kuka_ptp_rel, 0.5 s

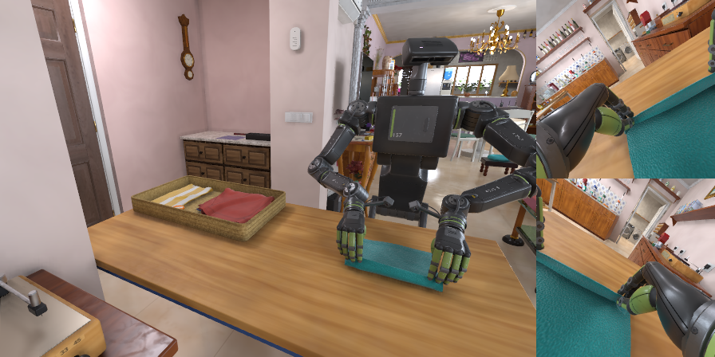R joints 36 24 -52 85 -4 -45 61, 626 -97 837, 41 15 -90, 91 2 42, 1, tips 16 35 125, 22 51 126, 4 51 126, -13 47 122, -27 49 110. L joints 63 30 -94 84 -2 -47 99, 627 94 838, 42 -14 -90, -91 1 -42, 0, tips 16 -36 125, 22 -50 125, 4 -50 125, -13 -47 122, -28 -49 110. Torso joints 445. Base. Camera 1334 -21 1295, -85 -44 -31, -46 89 -1

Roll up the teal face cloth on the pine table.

R: PTP_REL {A1 -1.20, A2 -0.48, A3 0.34, A4 -1.00, A5 -2.23, A6 1.67, A7 1.01}
R: GRIP(0.0)
L: PTP_REL {A1 -1.68, A2 -0.33, A3 0.44, A4 -0.96, A5 -2.96, A6 0.49, A7 1.58}
